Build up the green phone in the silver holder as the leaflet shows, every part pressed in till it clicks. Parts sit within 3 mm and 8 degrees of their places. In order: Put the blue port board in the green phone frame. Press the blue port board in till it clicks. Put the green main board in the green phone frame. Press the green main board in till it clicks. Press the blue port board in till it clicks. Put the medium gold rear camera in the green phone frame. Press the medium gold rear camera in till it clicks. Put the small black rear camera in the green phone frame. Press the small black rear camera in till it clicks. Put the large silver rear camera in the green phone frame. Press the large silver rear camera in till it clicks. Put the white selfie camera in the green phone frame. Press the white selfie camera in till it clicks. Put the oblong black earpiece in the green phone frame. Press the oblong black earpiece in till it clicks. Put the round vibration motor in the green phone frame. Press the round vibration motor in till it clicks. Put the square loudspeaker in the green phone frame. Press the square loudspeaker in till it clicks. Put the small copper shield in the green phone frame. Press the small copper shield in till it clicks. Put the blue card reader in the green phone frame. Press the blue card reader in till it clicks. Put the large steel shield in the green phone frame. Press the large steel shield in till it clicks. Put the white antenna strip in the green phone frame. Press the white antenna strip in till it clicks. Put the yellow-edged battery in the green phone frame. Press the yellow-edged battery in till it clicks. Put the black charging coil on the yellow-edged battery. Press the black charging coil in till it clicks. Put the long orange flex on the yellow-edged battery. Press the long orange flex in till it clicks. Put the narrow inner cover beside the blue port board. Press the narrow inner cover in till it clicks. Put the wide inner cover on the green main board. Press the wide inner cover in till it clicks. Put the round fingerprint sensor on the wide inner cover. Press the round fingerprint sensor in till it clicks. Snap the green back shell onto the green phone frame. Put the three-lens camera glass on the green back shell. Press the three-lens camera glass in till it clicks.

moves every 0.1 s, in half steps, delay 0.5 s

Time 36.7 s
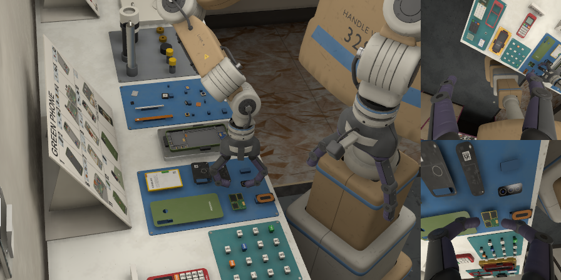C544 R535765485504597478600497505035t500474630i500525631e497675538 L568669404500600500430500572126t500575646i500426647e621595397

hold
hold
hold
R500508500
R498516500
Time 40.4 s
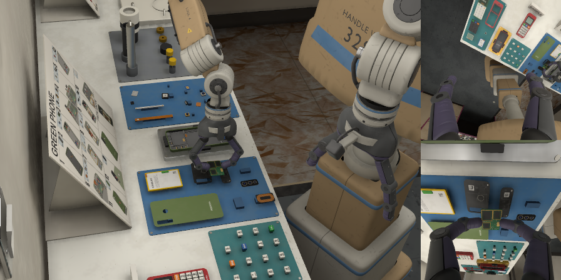C544 R519763502502597474598503521028t500478630i500522630e495667559 L568669405500600500430500572126t500575646i500426647e621595397

R469506546500500502500
R481504529500502502500
R491502514
hold
R502498502
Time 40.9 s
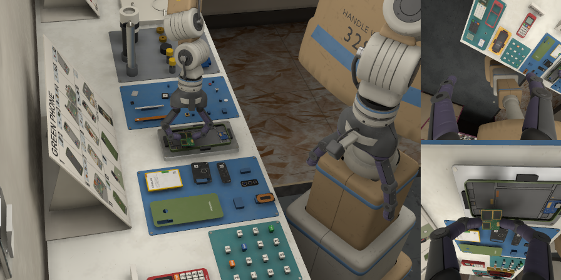C544 R501765526498596473597508521028t500478630i500522630e501655581 L568669404500600500430500572126t500575646i500426647e621595397

hold
hold
hold
hold
hold
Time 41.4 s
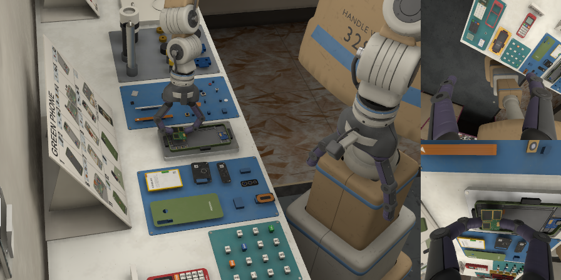C544 R497766531497596473598509520028t500478630i500522630e502653584 L568669404500600500430500572126t500575646i500426647e621595397

R502504498504498501500
R500512498508496502500
R500512498e488510479
R502508500
R502504498
R504502501t500501500i500498499
Ri500499500
Rt500499500i500501500
Rt500497500i500504500
